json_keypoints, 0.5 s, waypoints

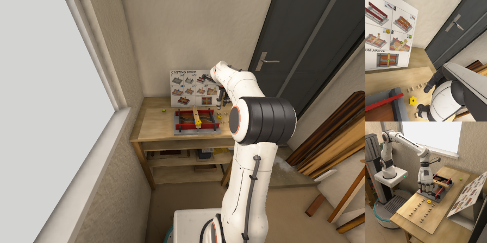R 723 -148 134, -2 1 -100, 64 -77 -2, 21, tips 21 37 176, 22 97 178, 9 62 105, -14 57 94, -30 56 85. Camera 26 153 601, 76 -3 -65, -4 -100 0
{"arm": {"points": [725.4, -148.4, 254.1, 709.8, -131.9, 134.5, 735.9, -163.6, 133.8], "thumb": [21.1, 36.8, 176.3], "index": [21.6, 96.9, 177.8], "middle": [9.2, 61.5, 105.4], "ring": [-13.7, 57.2, 93.7], "little": [-30.1, 55.8, 84.7]}}

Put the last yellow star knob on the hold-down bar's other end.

{"arm": {"points": [733.4, -162.4, 176.3, 719.0, -147.0, 56.4, 746.9, -176.5, 56.1], "thumb": [20.5, 36.8, 176.3], "index": [22.1, 95.8, 177.6], "middle": [9.2, 61.7, 105.8], "ring": [-13.7, 57.2, 93.8], "little": [-30.5, 55.6, 84.2]}}
